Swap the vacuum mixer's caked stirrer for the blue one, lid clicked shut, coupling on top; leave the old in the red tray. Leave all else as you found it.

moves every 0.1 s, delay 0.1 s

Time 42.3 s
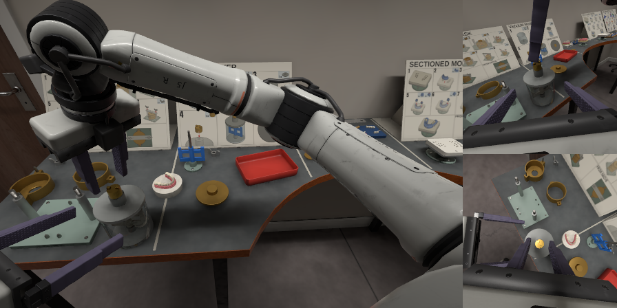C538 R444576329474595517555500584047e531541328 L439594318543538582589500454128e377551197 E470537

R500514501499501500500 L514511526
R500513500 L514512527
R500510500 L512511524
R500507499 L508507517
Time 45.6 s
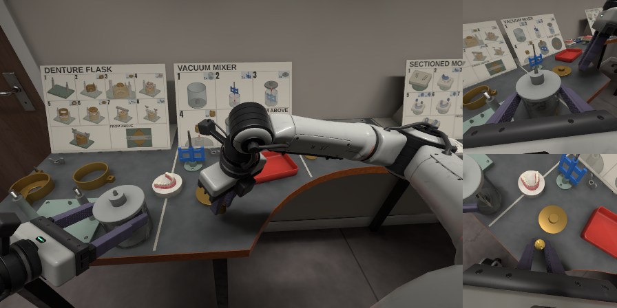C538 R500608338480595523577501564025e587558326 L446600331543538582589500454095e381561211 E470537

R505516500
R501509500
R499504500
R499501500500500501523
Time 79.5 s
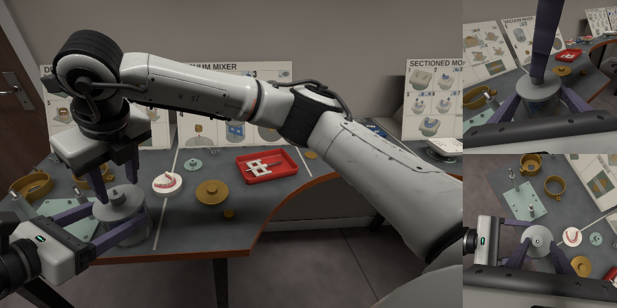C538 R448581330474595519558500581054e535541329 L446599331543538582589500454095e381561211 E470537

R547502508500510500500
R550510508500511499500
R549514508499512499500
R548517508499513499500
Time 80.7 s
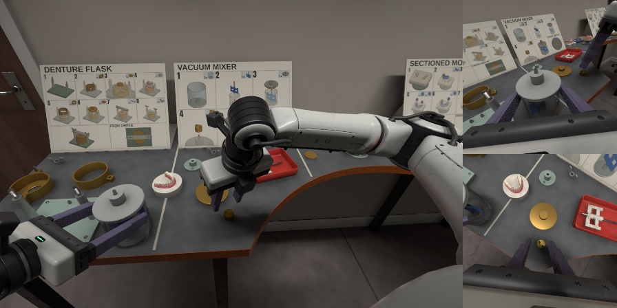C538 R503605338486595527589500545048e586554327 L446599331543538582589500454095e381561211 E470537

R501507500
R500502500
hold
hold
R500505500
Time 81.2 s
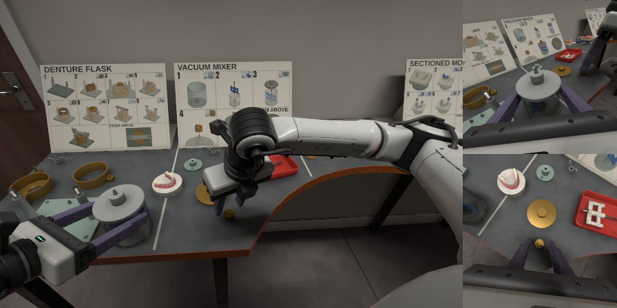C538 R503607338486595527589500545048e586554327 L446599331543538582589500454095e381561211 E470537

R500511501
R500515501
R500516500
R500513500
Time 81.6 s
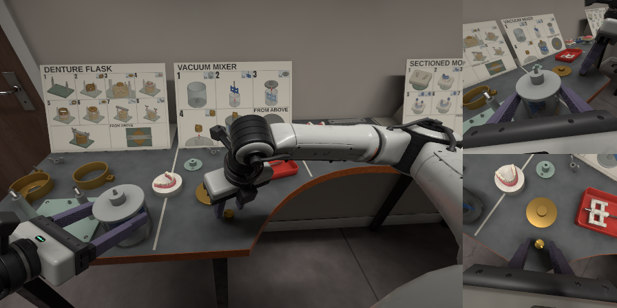C538 R503611338487595527589500545048e586556326 L446599331543538582589500454095e381561211 E470537

R500508500
hold
hold
R500500500500500501460
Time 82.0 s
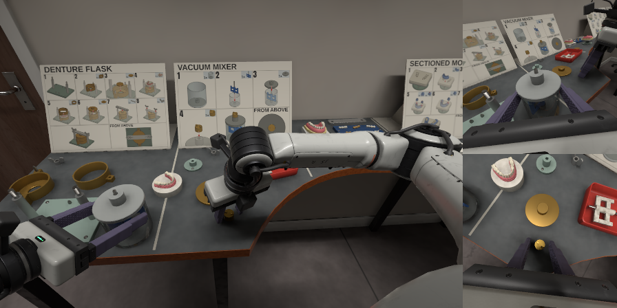C538 R503615338486595527589500545048e587558326 L446599331543538582589500454095e381561211 E470537

R500500500500500501460
R500500500500500500460
R500500500500500500460
R500500500500500500475
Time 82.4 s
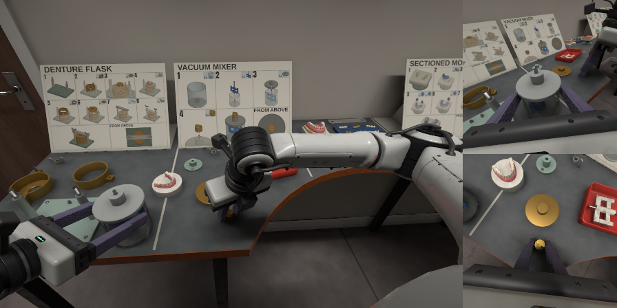C538 R503615338486595527589501545025e587558326 L446599331543538582589500454095e381561211 E470537

hold
R500499500
R499494500
R498487500500499500500
R490477498500496500500
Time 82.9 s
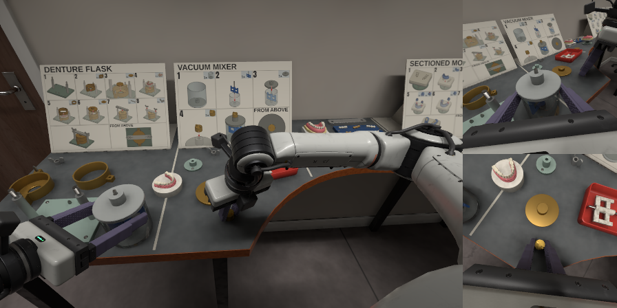C538 R503614338486595527589500545025e587557326 L446599331543538582589500454095e381561211 E470537

R481469497500494500500
R472467496500491499500
R465468494500488500500
R461470493500487500500
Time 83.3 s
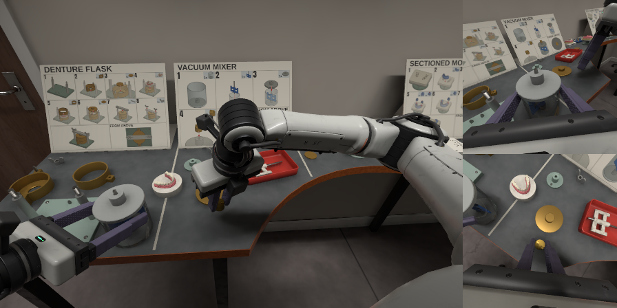C538 R493600337483595525584500555025e575552331 L446599331543538582589500454095e381561211 E470537

R459472493500486500500
R457474493500486501500
R456475493501486501500
R456477493501486501500
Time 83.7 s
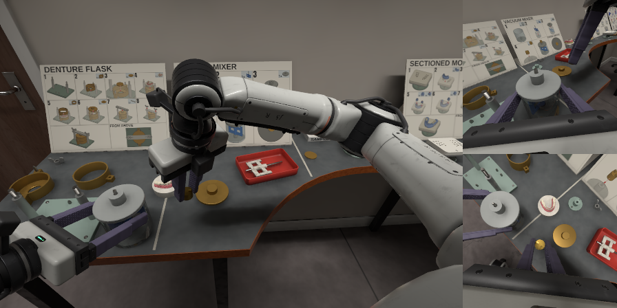C538 R475588334478595521570500571025e557547333 L446599331543538582589500454095e381561211 E470537

R456478493500486501500
R456480492500487501500
R456482493501489501500
R462487494501492501500
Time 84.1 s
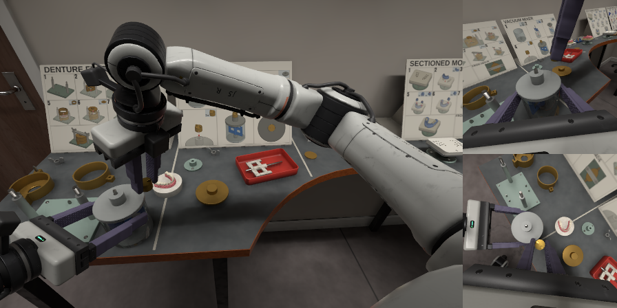C538 R455579331474595516554500584025e540541331 L446599331543538582589500454095e381561211 E470537

R471493495500494501500
R484499498
R494504499500499500500
hold
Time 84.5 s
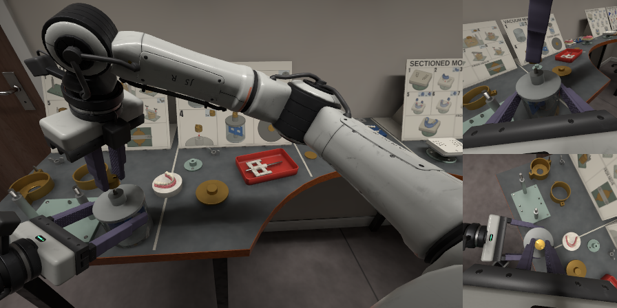C538 R445577329473595514548500588025e533539329 L446599331543538582589500454095e381561211 E470537

hold
hold
R500504501501499501500
R500508501
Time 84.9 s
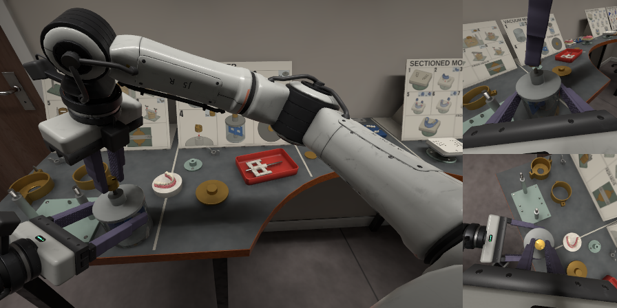C538 R444578329473595514548500588025e533539329 L446599331543538582589500454095e381561211 E470537

R500510500500499500500
R500509499
R500508500
R500506500
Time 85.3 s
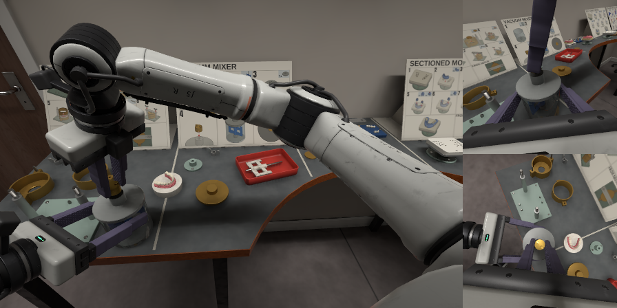C538 R444582329472595514546500589025e534542329 L446599331543538582589500454095e381561211 E470537

R500503500
hold
R500502500
hold
R500502500500500500539 L500500500500500500533
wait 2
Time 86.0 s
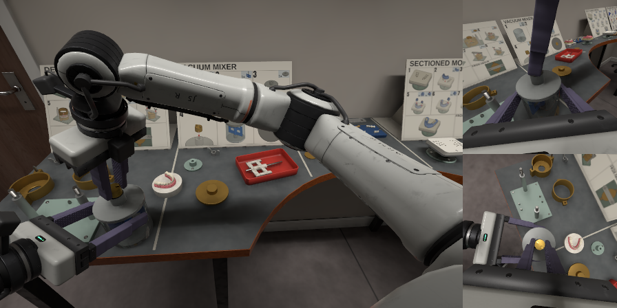C538 R444583329472595514546500589025e534542329 L446599331543538582589500454095e381561211 E470537

hold
hold
hold
hold
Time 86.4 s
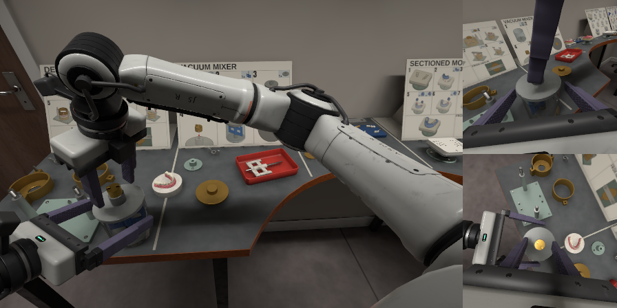C538 R444583329472595514546500589064e534543329 L446599331543538582589500454128e381561211 E470537

hold
R500499500 L499500499
R500494500 L497498495
R500488499 L494495489e496489490
R503478498 L489490478
R508469496 L484485468
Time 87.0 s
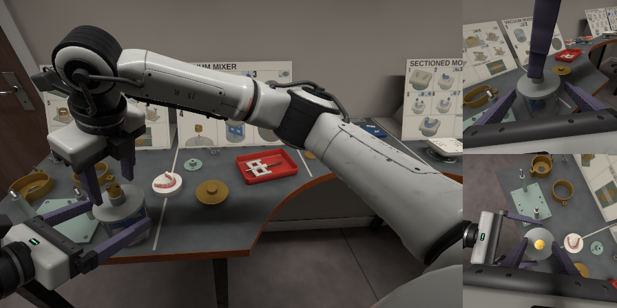C538 R444581329472595514546500589064e534541329 L445598329543538582589500454128e380559209 E470537

R516466492 L482481462
R523470488e514479503 L481479462
R524477488e519477503 L485480469e500466465
R520485490e516485502 L489481477
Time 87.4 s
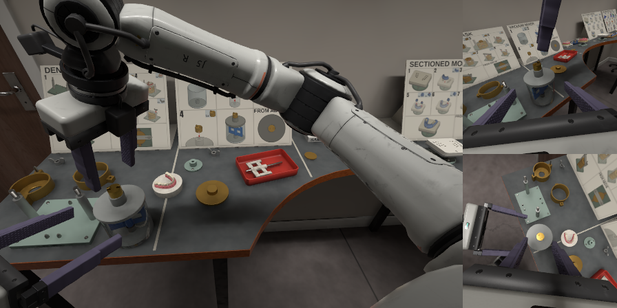C538 R452566325472595515546500589064e540531330 L436590312542537583589500454128e377544189 E470537

R514491493 L493486485
R508495496 L496492491e502499487
R504498498 L499497496e501504493
Le500502498
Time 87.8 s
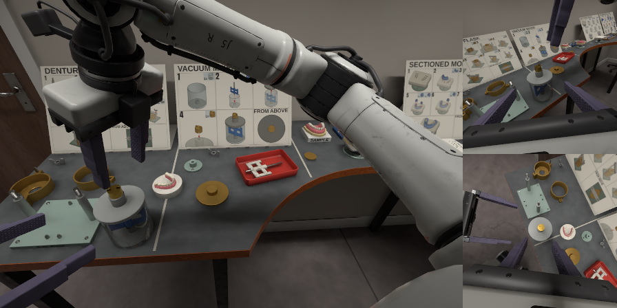C538 R458562322472595515546500589064e542530331 L433584306542538582589500454128e378541182 E470537

hold
L500500500
hold
hold
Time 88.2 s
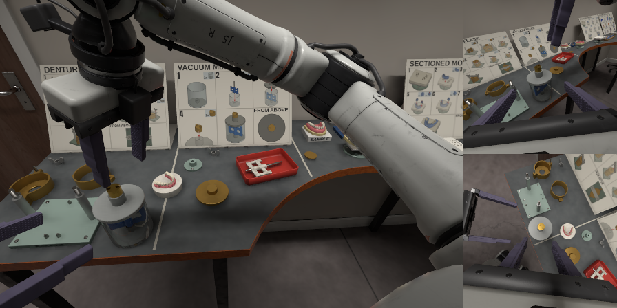C538 R458562322472595514546500589064e542529331 L433584305543538582589500454128e378540182 E470537

hold
hold
hold
hold
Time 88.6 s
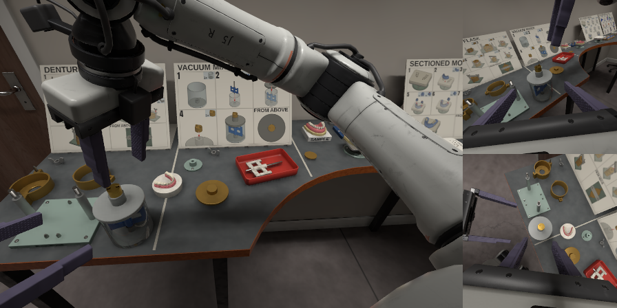C538 R458562322472595514546500589064e542530331 L433584305543538582589500454128e378540182 E470537

hold
hold
hold
hold
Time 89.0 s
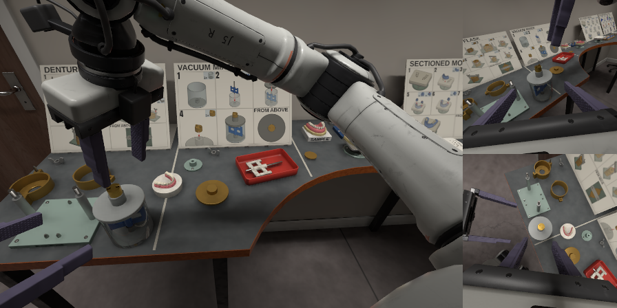C538 R458562322472595514546500589064e542530331 L433584305543538582589500454128e378540182 E470537

done
